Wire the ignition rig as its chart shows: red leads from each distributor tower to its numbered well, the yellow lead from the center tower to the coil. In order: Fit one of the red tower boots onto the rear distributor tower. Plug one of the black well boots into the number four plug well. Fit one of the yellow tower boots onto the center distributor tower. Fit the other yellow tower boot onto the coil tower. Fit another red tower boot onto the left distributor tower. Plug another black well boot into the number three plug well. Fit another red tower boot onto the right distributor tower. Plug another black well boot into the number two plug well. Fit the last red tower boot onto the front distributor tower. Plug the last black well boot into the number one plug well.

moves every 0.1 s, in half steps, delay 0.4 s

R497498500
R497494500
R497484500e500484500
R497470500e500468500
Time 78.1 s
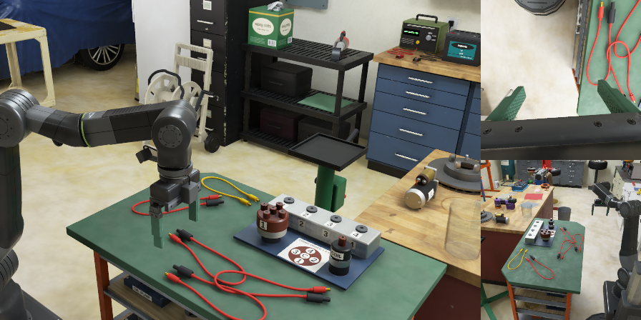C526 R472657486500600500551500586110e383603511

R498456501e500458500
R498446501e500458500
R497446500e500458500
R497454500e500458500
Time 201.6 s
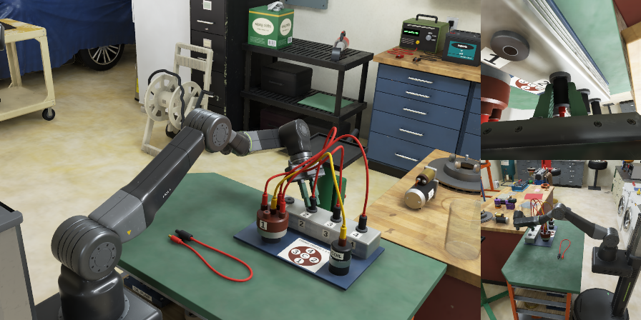C526 R562705599523577441593500537020e482635575

hold
hold
hold
R498496504
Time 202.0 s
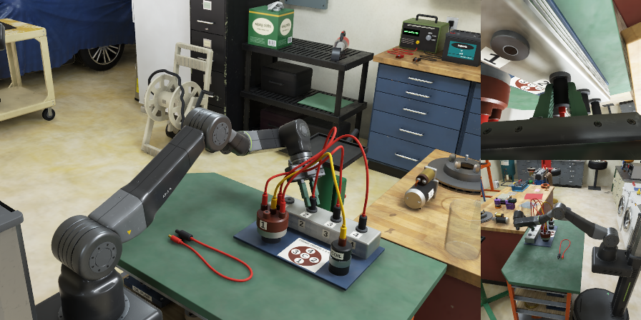C526 R562705599523578441593500537020e482634575

R494484512
R486468522501500502500
R476456535505498504500
R457460543511494509500
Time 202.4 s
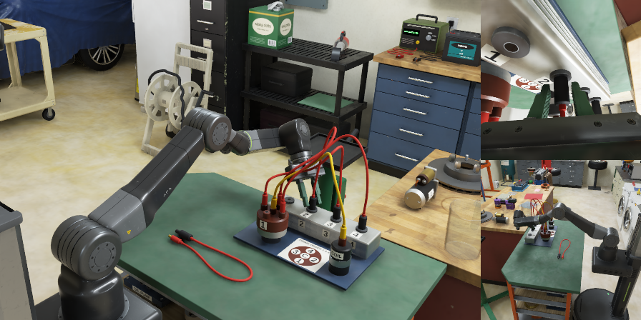C526 R561705599523577441593500537031e482634575

R431484545521490519500
R409510538530488528500
R392520528536486533500
R384520510537488535500
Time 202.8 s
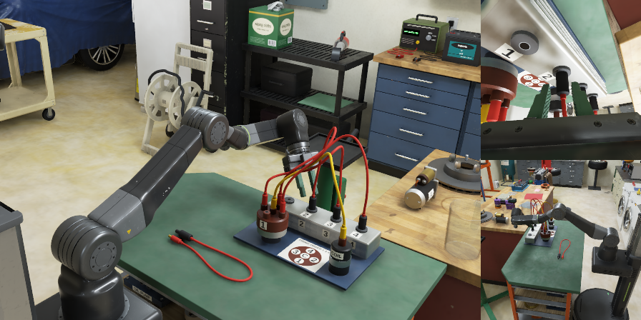C526 R557697607522581445592502539031e478632577

R380516490538490536500
R383512474537492538500
R391506458537490538500
R395504450537490538500
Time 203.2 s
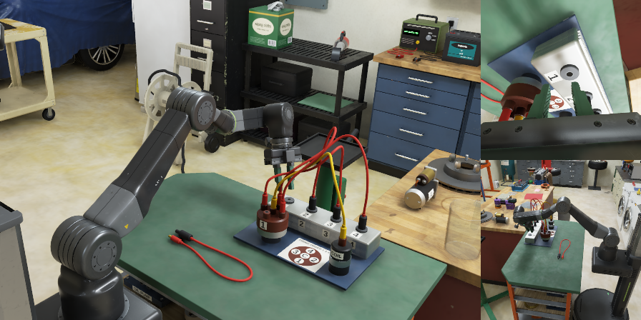C526 R538700613509593464587510548031e472619573

R398506448538490536500
R403510444538492536500
R411514441538492536500
R420518437538492536500
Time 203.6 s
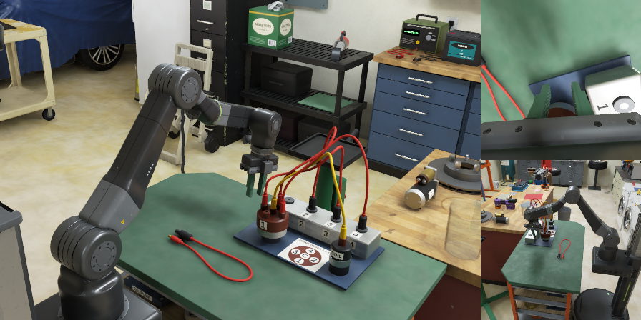C526 R514702607485598490579518558031e464600561

R431522429535492539500
R442524426534492540500
R451522432534492537500
R457520444532494531500
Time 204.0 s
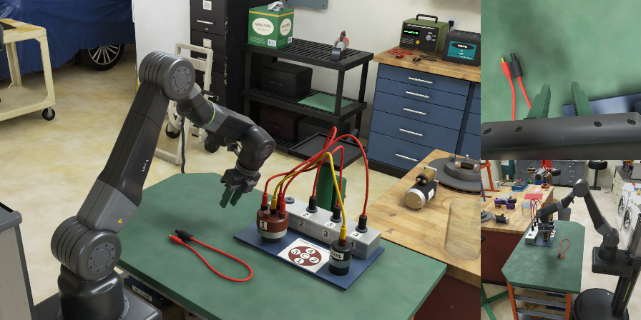C526 R494705595460591515570519569031e461590547

R459520463528496525500
R458522483519498516500
R464522498510498507500
R475516506
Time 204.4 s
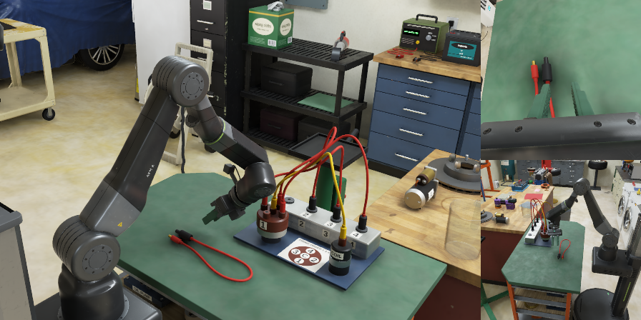C526 R482710581437571533561518577031e469590540

R488508504
hold
hold
hold
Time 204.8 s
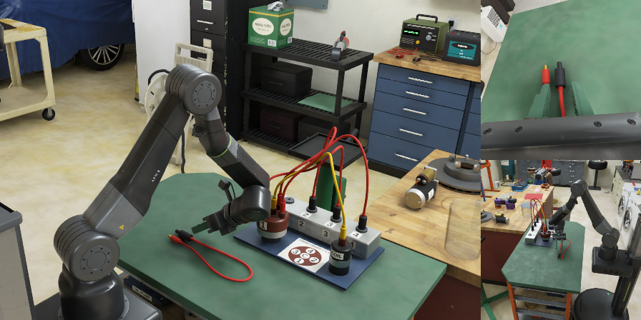C526 R474715579430560540558514580031e476595541

R488496494500500500497
R478492486502500496495
R476494480503498488500
R479498478503496480500
R482502478504494478500
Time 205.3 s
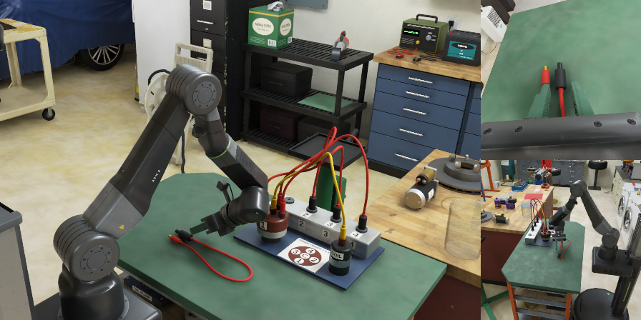C526 R474715579430560540558515580031e476595541

R483504483505496479500
R483508493503498488500
R483512500503498493500
R490508503
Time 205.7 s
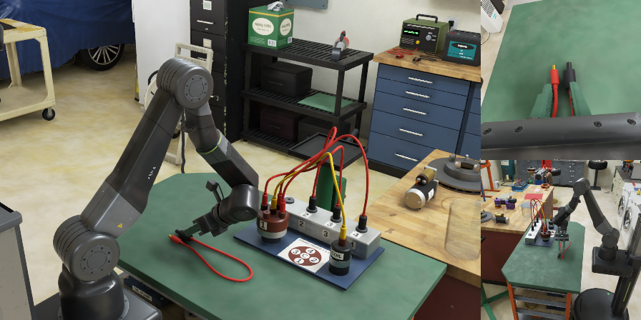C526 R469715575436565540558507581026e472591538

hold
hold
R487506507498500497495
R475512513494502492500
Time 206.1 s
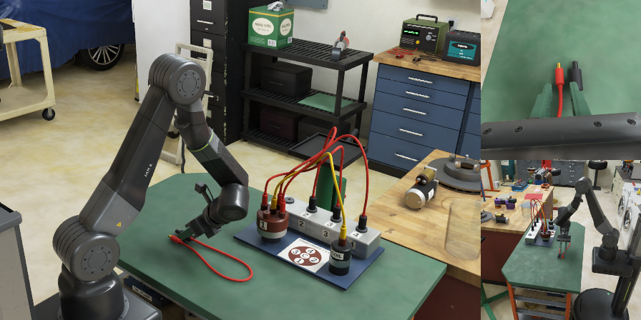C526 R466717574441570540556500583026e468588537

R465510520491502487500
R462506522489502485500
R461510521489502485500
R466516517493502487500
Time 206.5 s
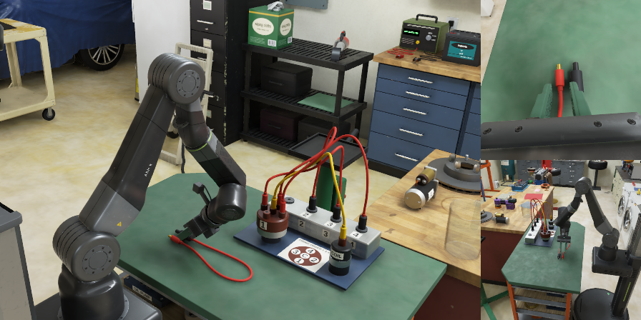C526 R464718575442571540556500583026e467588538

R473520514497500492500
R481522511
R487520507
R492516506500500500526
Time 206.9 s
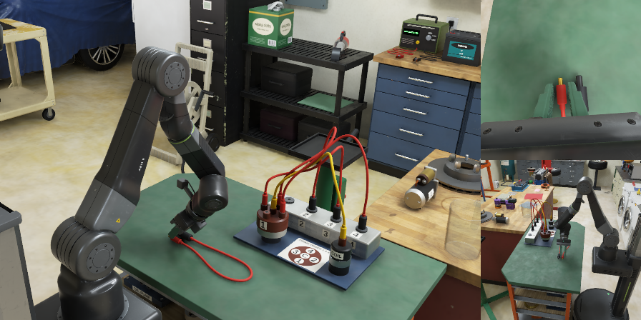C526 R457720580450579535558501582021e458586542

R497508507
R503500510
R506500515
R508502514
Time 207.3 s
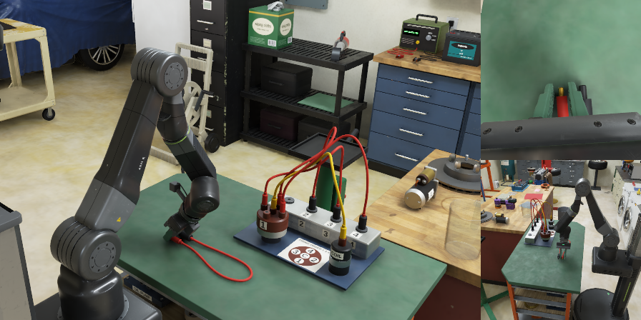C526 R453725582452581534557500582021e457588547

hold
R502502499500500500479
R505502494
R508502487
